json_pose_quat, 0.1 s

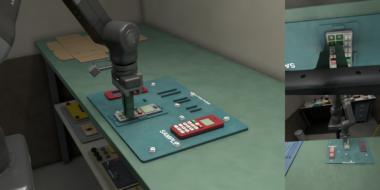R 463 146 34, 0 0 -100, -8 100 0, 12. Base. Camera 197 -777 507, 29 87 -40, 94 -35 -6
{"arm": {"position": [0.463, 0.146, 0.034], "rotation": [0.001, -0.038, 0.999, 0.000], "gripper": 0.012}, "base": [0.000, 0.000, 0.000]}

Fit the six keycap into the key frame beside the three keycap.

{"arm": {"position": [0.463, 0.146, 0.033], "gripper": 0.022}}
